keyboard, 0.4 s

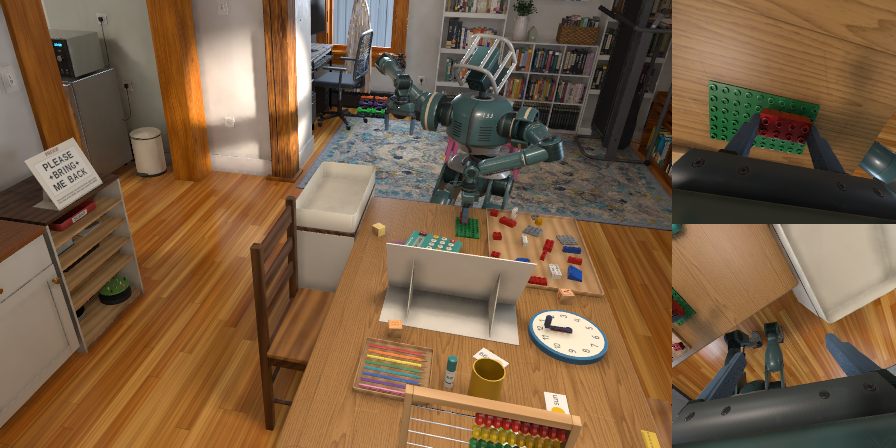R 288 714 2110, 0 100 0, -85 0 53, 110. L 553 988 1822, 0 100 0, 22 0 98, 62. Base. Camera 1768, 1 49 87, 100 -1 0

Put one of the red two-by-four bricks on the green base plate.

L> d1 f11 s1 q1 x10
